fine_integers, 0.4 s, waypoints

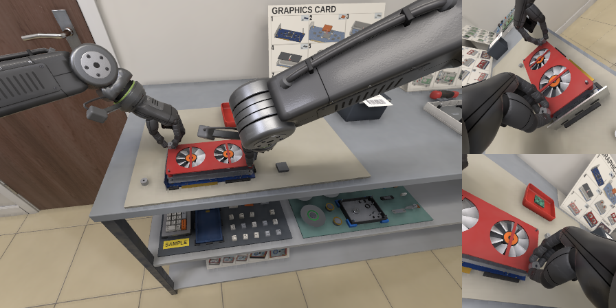R 432 -96 65, -1 1 -100, 94 -34 -2, 7, tips 12 29 104, 20 48 105, 5 50 105, -8 34 48, -18 34 44. L 509 85 67, 0 2 -100, -5 100 2, 7, tips 13 -29 104, 21 -48 105, 4 -49 105, -8 -35 48, -18 -34 43. Base. Camera 134 -11 386, 70 -10 -71, -14 -99 0
43225,-9582,6546,-25552,-17953,23,727,1223,2901,10363,2038,4779,10515,503,4998,10526,-828,3419,4835,-1821,3438,4350,50893,8475,6682,753,-31381,-312,680,1334,-2944,10443,2099,-4848,10522,446,-4921,10505,-809,-3482,4773,-1816,-3449,4331,0,0,0

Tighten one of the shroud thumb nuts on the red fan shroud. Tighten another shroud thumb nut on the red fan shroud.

43234,-9626,6690,-28846,-12448,70,860,1212,2735,10377,2023,4878,10514,514,5080,10522,-826,3334,4922,-1766,3384,4382,50901,8429,6705,-5625,-30874,-16,827,1327,-2852,10441,2097,-4990,10556,440,-5050,10530,-817,-3426,4805,-1820,-3366,4415,16,17,4
